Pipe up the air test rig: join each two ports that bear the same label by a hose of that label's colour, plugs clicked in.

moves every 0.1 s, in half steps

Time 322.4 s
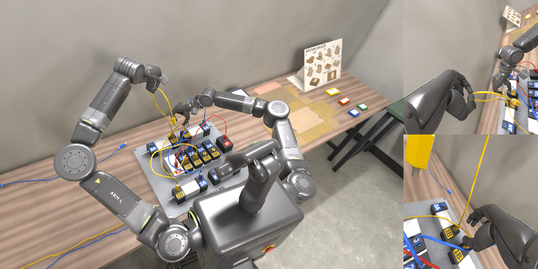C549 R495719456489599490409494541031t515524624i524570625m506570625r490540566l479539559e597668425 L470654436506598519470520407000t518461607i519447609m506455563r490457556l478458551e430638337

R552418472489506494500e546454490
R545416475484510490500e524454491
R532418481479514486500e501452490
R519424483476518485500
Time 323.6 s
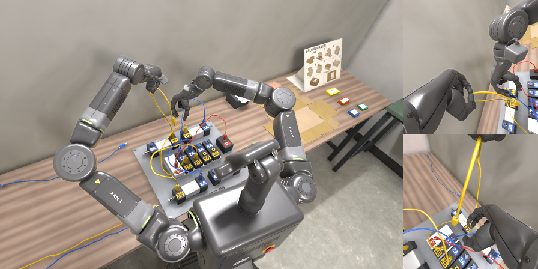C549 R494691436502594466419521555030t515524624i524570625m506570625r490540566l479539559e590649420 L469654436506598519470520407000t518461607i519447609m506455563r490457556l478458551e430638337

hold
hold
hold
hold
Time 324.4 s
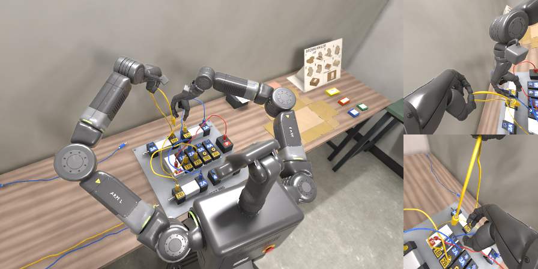C549 R495692436501594466419521555030t515524624i524570625m506570625r490540566l479539559e590649420 L470654436506598519470520407000t518461607i519447609m506455563r490457556l478458551e430638337

hold
R494494487497500501500t500499500m500501500
R484488478496500501500
R476486471493500502500
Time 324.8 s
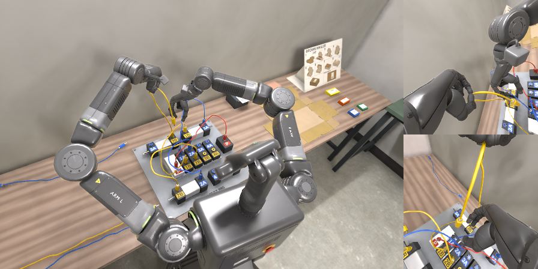C549 R492690434501593464419522554032t515523624i524570625m506571625r490540566l479539559e589649420 L470654436506598519470520407000t518461607i519447609m506455563r490457556l478458551e430638337

R473484467492502504500
R476486471493502502500
R484488478495500502500
R494492487
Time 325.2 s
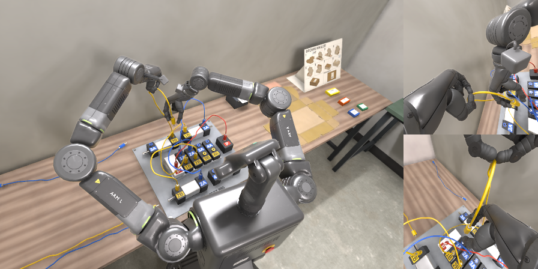C549 R488688428499591460419523554032t515523624i524570625m506571625r490540566l479539559e585648419 L469654436506598519470520407000t518461607i519447609m506455563r490457556l478458551e430638337

hold
R503498499500500500500
hold
hold
hold
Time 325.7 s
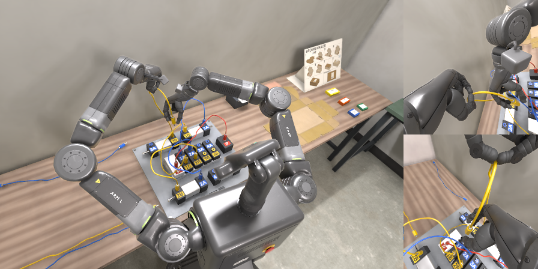C549 R488688428499591459419523554032t515523624i524570625m506571625r490540566l479539559e585648419 L470654436506598519470520407000t518461607i519447609m506455563r490457556l478458551e430638337

hold
R501496498t500504500i500496500m500495500
hold
R501496498503500499500t500504500i500495500m500495500
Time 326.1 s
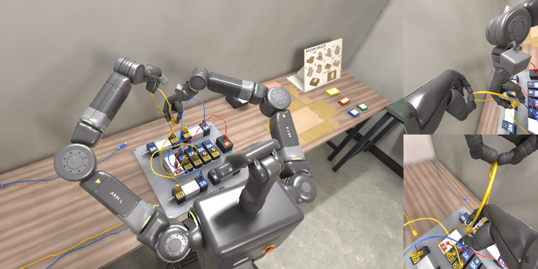C549 R487688428499591459419523554025t515527624i524566625m506566625r490540566l479539559e585648419 L470654436506598519470520407000t518461607i519447609m506455563r490457556l478458551e430638337

Rt500504500i500495500m500495500
Rt500504500i500495500m500495500
Rt500504500i500495500m500495500
Rt500504500i500495500m500495500
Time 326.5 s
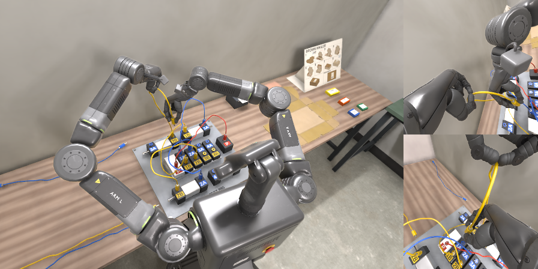C549 R487688428500592460419523554014t515531624i524560625m506561626r490540566l479539559e584648419 L470654436506598519470520407000t518461607i519447609m506455563r490457556l478458551e430638337

Rt500504500i500495500m500495500
Rt500499500i500495500m500499500
Rt500502500i499499500m500498499
Rt501511497i499496498m500495497r500500499
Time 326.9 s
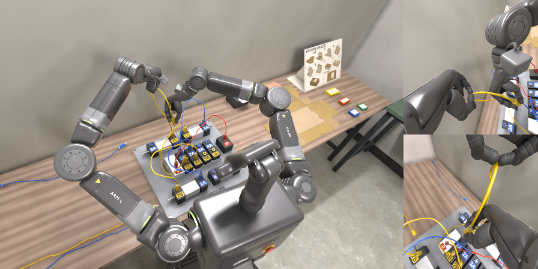C549 R487688428500592460419523554012t515531625i524557626m506559626r490540566l479539559e584648419 L470654436506598519470520407000t518461607i519447609m506455563r490457556l478458551e430638337

Rt502520494i498494497m499492496r500500497l500500497
Rt501517494
Rt501516495i498492498m499492497r500500497
Ri498491497r500500497l501501498
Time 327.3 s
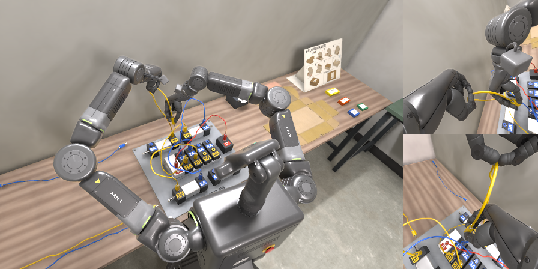C549 R487688428500592460419523554008t516534624i524557626m505558625r490540562l478540556e584648419 L470654436506598519470520407000t518461607i519447609m506455563r490457556l478458551e430638337

Rl501501498
Rr500500497l501501498
Rt500515495i499492497l500500498
R507498498r500501497l500500498 L508498496
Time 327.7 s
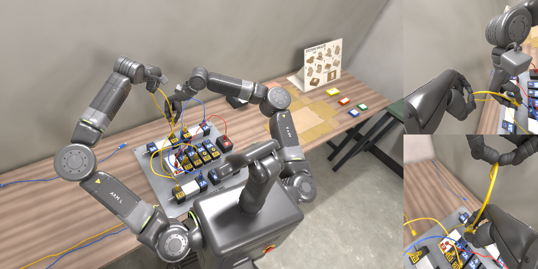C549 R487688428500592460419523554008t516534624i524556625m505558625r490540559l479541553e584648419 L470654436506598519470520407000t518461607i519447609m506455563r490457556l478458551e430638337

R522500497503498503500e527496501 L524504491500502500500
R544502496506498506500r500501498l500501498e554496504 L546510484500504500500
R569504496509496510500e583502505 L572518476500506500500
R588506497512496513500e605510503 L593524471500508500500
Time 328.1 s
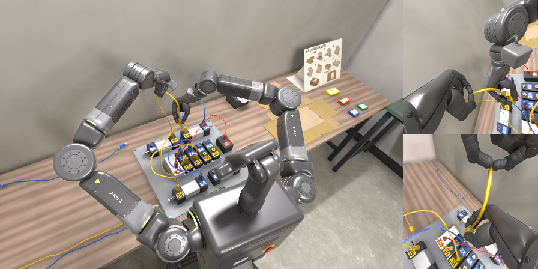C549 R497689428496594465417516553008t515534624i524556625m505558625r490541557l478541551e595647420 L480657432507598519468520408000t518461607i519447609m506455563r490457556l478458551e431638337

R597510496514494513500r500501499e614512495 L602530468500508500500
R595512495514494513500 L601532465500508500500
R591518495515494512500 L597538466500508500500
R582532495513496511500 L588550467500508500500e518488515
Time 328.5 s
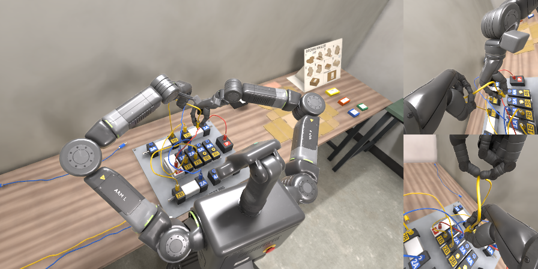C549 R517693428488596475414502551008t515534624i524556625m505558625r490542556l478542551e619651418 L501665426508598518462520410000t518461607i519447609m506455563r490457556l478458551e433635339

R569546496512496508500 L574566469500510500500e516494516
R554558496508496507500 L560576468500510500500
R537570496505496504500 L543588468498508499500
R524578498503498503500 L528596467499508497500
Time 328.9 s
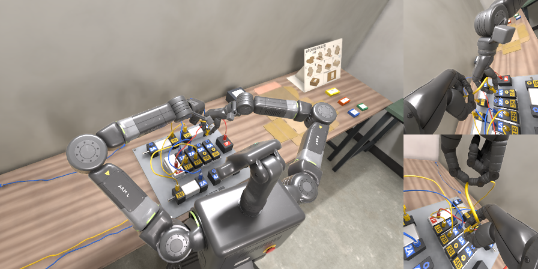C549 R527706428483597480413495549007t515534624i524555625m505558626r490542556l478542551e633660415 L513682420508598517456519412000t518461607i519447609m506455563r490457556l478458551e435636342

R511584498e513532500 L517602468501508498500e489532513
R503584499 L509602469500508500500e487534512
R499582497 L504598470500508500500e488540515
R499578497 L504594470500508500500
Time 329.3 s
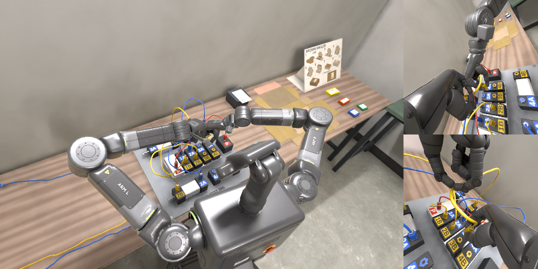C549 R528725428483597480413494549007t515534624i524555625m505558626r490542556l478542551e635667416 L515704414510598517451519415000t518461607i519447609m506455563r490457556l478458551e433643345

R499564497 L505578474500506500500
R499550497 L505562480500504500500
R501536498 L503546486500504500500
R501528498 L502534488
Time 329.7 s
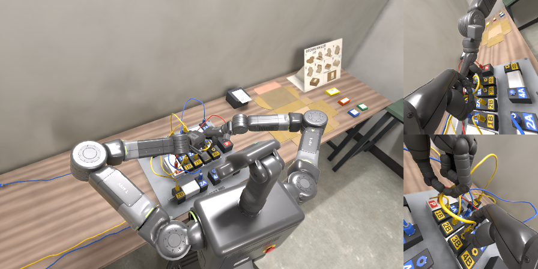C549 R528735428483597480413494549007t515534624i524555625m505558626r490542556l478542551e634672417 L516717411510598516449519416000t518461607i519447609m506455563r490457556l478458551e430653348

R501514498 L501518492
R499504496
hold
hold
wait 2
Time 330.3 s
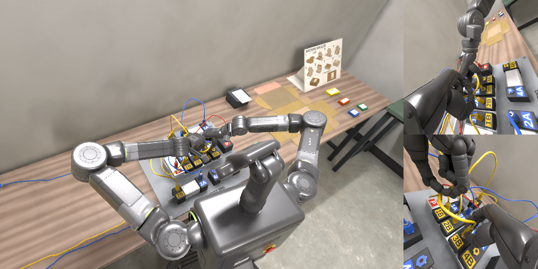C549 R528737428483597481413494549007t515534624i524555625m505558626r490542556l478542551e634673417 L517718410510598516449519416000t518461607i519447609m506455563r490457556l478458551e430655349

R498496499 L499498497
R496496499 L498498495
hold
hold
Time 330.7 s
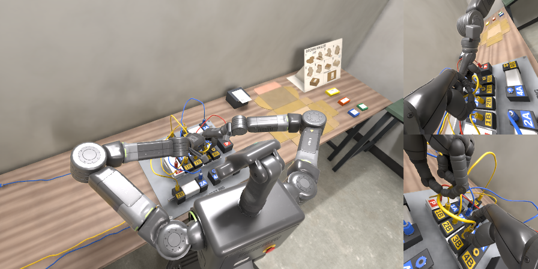C549 R528736428483597481413494549007t515534624i524555625m505558626r490542556l478542551e633673417 L516718410510598516449519416000t518461607i519447609m506455563r490457556l478458551e430655348

hold
R501500498503500499500
R501500498505500498500
R499500497505500498500
R499500497503500497500
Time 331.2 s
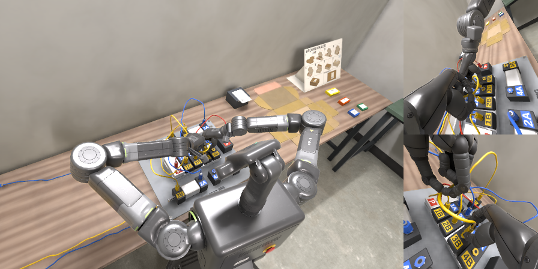C549 R528737428484597483413494549007t515534624i524555625m505558626r490542556l478542551e633673417 L516718410510598516449519416000t518461607i519447609m506455563r490457556l478458551e430655348

R499502497503500497500
R501500498505500498500
R501500498505500498500
R499502497503500497500
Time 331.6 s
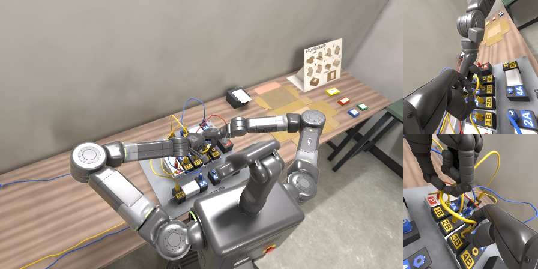C549 R528737428486598486413494549007t515534624i524555625m505558626r490542556l478542551e632673417 L516718410510598516449519416000t518461607i519447609m506455563r490457556l478458551e430655348

R499504497
R499508497503500499500
R501510498
R501510496
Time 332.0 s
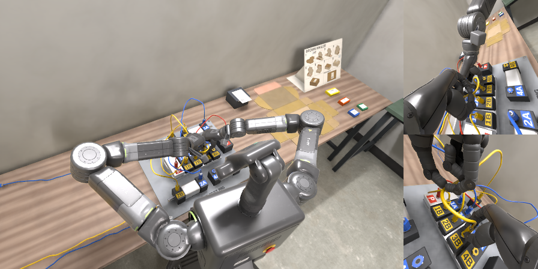C549 R527739428486598488413494548007t515534624i524555625m505558625r490542556l478542551e632674418 L516718410510598516449519416000t518461607i519447609m506455563r490457556l478458551e430655348

R503510497t500516495i498492497m501490496r499501500
Rt500519493i497491496m501489495 L500498500
Rt500521492i497490496
Rm499489495
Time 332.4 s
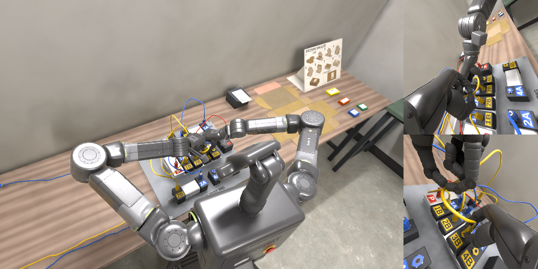C549 R528739428486598488413494549007t515534624i524555625m507558625r490543556l478542551e632674418 L516718410510598516449519416000t518461607i519447609m506455563r490457556l478458551e430655349

hold
R501502496
R501496498
R501490498e496488501
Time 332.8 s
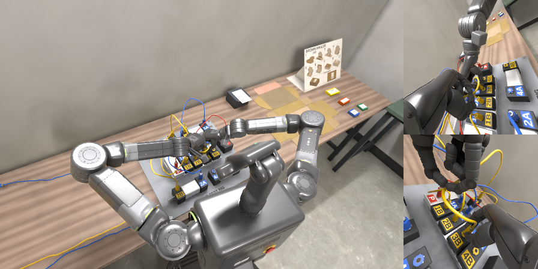C549 R528739428487598487413494549007t514535624i524555625m506558626r490543556l478542551e632674418 L516718410510598516449519416000t518461607i519447609m506455563r490457556l478458551e430655349

R498484499t501517494i498492497m500489495
hold
R499494496t502517494
hold
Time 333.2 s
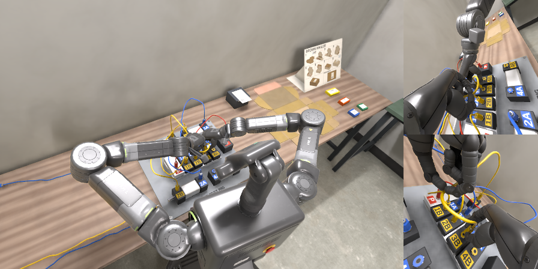C549 R528737428487598487413494549007t514535624i524555625m506558626r490543556l478542551e632672418 L516718410510598516449519416000t518461607i519447609m506455563r490457556l478458551e430655348

hold
R499498497501500498500t501514495i498493497m499491495
R499500497501502496500
R499500497502502494500m500491496
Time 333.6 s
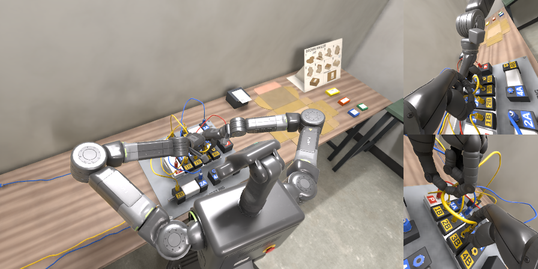C549 R528737428488598488413495549007t514534624i523555625m506558625r490543556l478542551e631672418 L516718410510598516449519416000t518461607i519447609m506455563r490457556l478458551e430655348

R499500497
R499502497501500496500
R499506497
R501510498
